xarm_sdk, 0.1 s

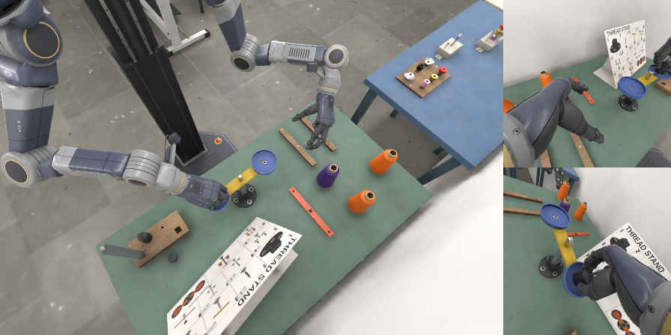R 450 -78 197, 1 8 -100, 76 65 6, 29, tips 15 25 124, 24 69 125, 7 68 126, -9 40 66, -21 39 60. L 455 273 203, -16 -59 -79, -96 26 0, 96, tips 15 11 124, 24 -103 125, 6 -104 125, -10 -40 66, -22 -39 60. Base. Camera 699 -113 900, -33 23 -92, 61 79 -1
right.set_servo_cartesian([450.3, -78.0, 196.6, 176.6, -3.1, 130.9])
right.set_gripper_position(256)
right.move_thumb(15.3, 24.7, 124.4)
right.move_index(24.2, 68.6, 125.2)
right.move_middle(6.6, 68.4, 125.6)
right.move_ring(-9.5, 40.4, 65.5)
right.move_little(-20.9, 38.8, 59.9)
left.set_servo_cartesian([454.6, 273.4, 202.7, -179.8, -37.6, -105.5])
left.set_gripper_position(850)
left.move_thumb(15.4, 10.5, 123.5)
left.move_index(24.1, -102.7, 125.4)
left.move_middle(6.1, -104.4, 125.3)
left.move_ring(-10.0, -40.0, 65.8)
left.move_little(-21.6, -39.2, 59.7)
base.move(0.0, 0.0, 0.0)

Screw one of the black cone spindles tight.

right.set_servo_cartesian([451.5, -79.0, 197.5, 175.5, -2.7, 143.7])
right.set_gripper_position(101)
right.move_thumb(15.2, 30.9, 124.2)
right.move_index(23.7, 65.0, 124.7)
right.move_middle(6.6, 65.9, 124.7)
right.move_little(-20.7, 38.7, 59.9)
left.set_servo_cartesian([454.3, 273.4, 202.7, -179.8, -37.6, -105.5])
left.move_thumb(15.4, 10.0, 124.0)
left.move_index(24.2, -104.7, 125.2)
left.move_middle(6.0, -104.6, 125.2)
left.move_little(-21.4, -39.3, 59.8)
base.move(-0.2, -0.2, 0.0)
